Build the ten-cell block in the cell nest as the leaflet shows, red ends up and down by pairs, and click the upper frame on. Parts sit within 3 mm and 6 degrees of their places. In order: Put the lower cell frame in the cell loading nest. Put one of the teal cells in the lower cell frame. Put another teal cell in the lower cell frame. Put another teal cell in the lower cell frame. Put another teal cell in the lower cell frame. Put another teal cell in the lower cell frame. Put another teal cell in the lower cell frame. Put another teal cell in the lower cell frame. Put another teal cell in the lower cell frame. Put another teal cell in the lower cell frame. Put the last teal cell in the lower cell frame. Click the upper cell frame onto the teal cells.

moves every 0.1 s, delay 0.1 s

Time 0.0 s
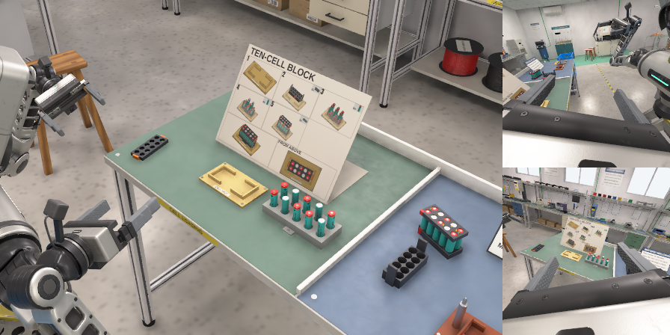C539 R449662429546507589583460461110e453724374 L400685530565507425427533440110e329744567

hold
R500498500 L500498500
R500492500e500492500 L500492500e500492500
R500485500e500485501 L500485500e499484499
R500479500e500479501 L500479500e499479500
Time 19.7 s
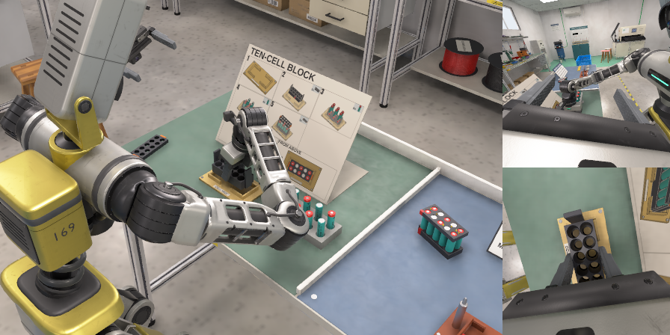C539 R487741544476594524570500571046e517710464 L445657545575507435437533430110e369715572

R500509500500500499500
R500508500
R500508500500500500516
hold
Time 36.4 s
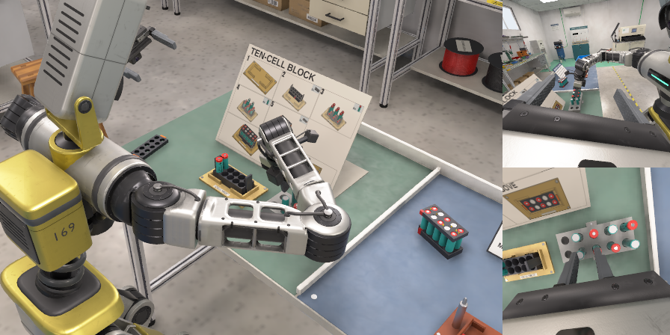C539 R526726508521595522572500430030e532678426 L445657545575507435437533430110e369715572

hold
hold
hold
hold
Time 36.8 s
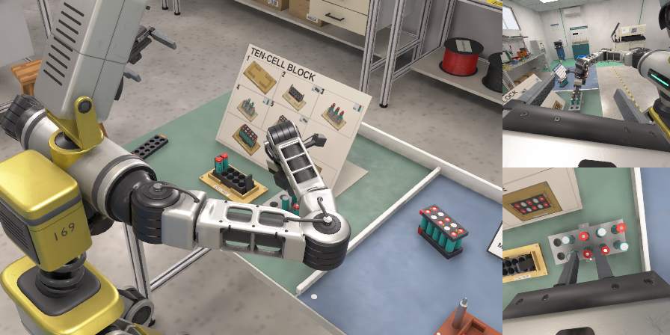C539 R529726505521595522572500430030e532678423 L445657545575507435437533430110e369715572

hold
R500507500
R500514500
R501516500
R501513501
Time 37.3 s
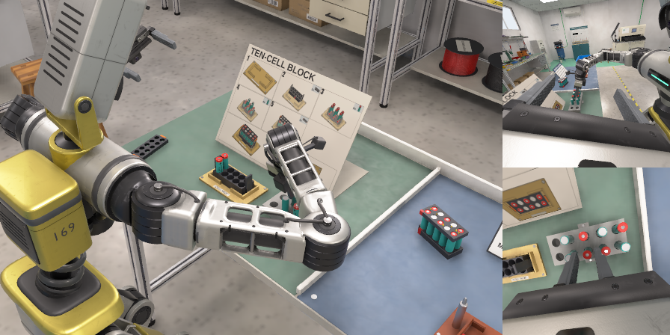C539 R529729505521595521572500430030e532679423 L445657545575507435437533430110e369715572

R500508500
hold
hold
R500500500500501500471
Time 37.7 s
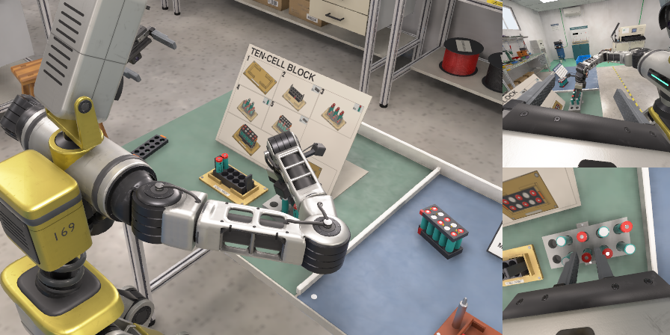C539 R529733505521595522572500430030e532681423 L445657545575507435437533430110e369715572

hold
hold
hold
R500498500
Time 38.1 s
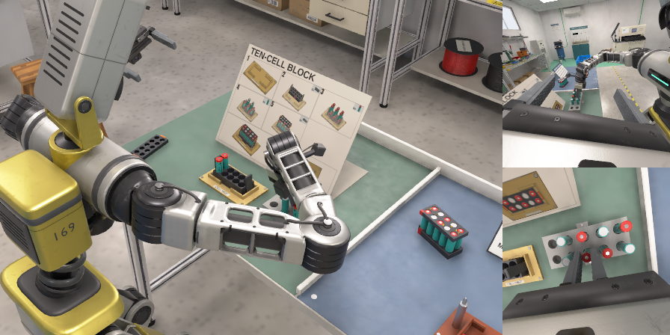C539 R529733505521595521571500430017e532681423 L445657545575507435437533430110e369715572

R500487500
R500473500e501487501
R499461500
R498456502
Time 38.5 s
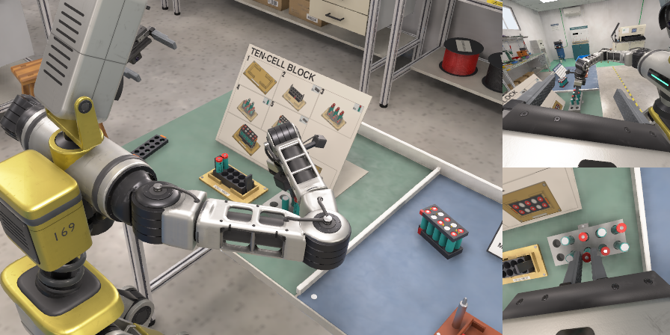C539 R529722505522595522571500430017e532676423 L445657545575507435437533430110e369715572

R491463510
R484474518
R475487527
R469497534
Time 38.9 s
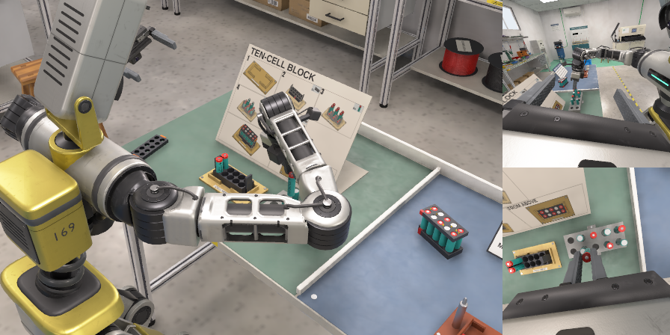C539 R524711511521595521571500430017e533673430 L445657545575507435437533430110e369715572

R466501537
R465501538e493494549
R465501538
R465501537
